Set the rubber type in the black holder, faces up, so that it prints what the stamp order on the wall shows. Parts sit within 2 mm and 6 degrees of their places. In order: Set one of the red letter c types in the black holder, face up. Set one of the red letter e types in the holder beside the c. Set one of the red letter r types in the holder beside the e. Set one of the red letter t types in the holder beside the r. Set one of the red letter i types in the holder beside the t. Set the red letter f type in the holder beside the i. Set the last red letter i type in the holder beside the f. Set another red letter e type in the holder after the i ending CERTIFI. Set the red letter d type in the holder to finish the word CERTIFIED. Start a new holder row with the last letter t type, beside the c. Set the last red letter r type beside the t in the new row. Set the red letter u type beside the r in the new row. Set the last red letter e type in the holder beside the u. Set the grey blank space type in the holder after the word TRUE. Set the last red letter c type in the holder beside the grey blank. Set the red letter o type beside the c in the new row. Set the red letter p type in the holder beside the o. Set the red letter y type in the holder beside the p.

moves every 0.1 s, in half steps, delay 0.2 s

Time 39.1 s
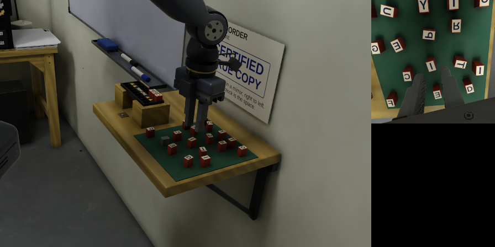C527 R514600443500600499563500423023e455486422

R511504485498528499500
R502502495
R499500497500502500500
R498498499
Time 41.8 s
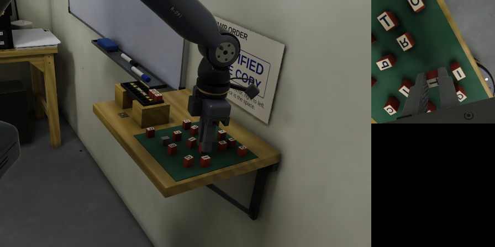C527 R519606436500600500531500405016e460491420

R448444571500426500500
R439462587500420500500
R434480593500420500500
R433492595502420501500
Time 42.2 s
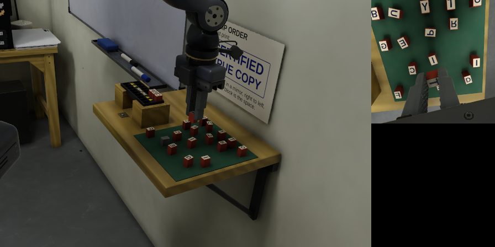C527 R511592448500600499572499430016e450482423

R433498595502420501500
R436500594502420501500
R435502591500418500500
R446502576500420500500
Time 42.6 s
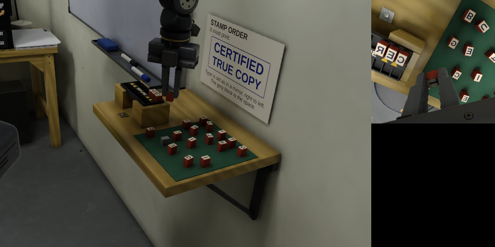C527 R498590466501600499597499477016e442479431

R458500558502426501500
R472500538502442501500
R482500525502460501500
R493498510500480500500
